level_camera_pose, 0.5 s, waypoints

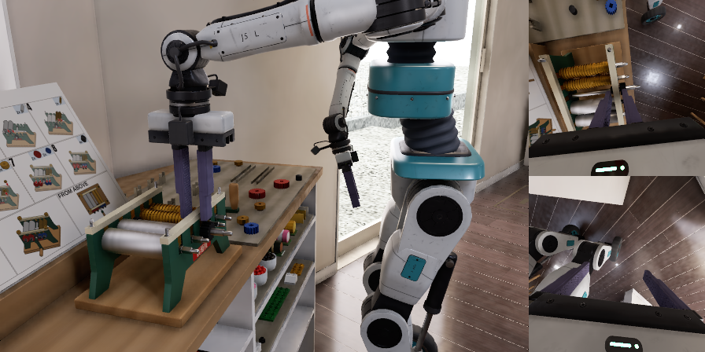R 291 560 1518, 26 94 -21, 17 16 97, 128. L -119 294 757, 0 100 -1, 95 0 -31, 24. Base. Camera 1175, -1 30 95, 100 2 0
R573640629526594479517516597128 L470574439500600499595500469024 B500500500

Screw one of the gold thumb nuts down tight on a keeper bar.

L469559454500600500599500489039
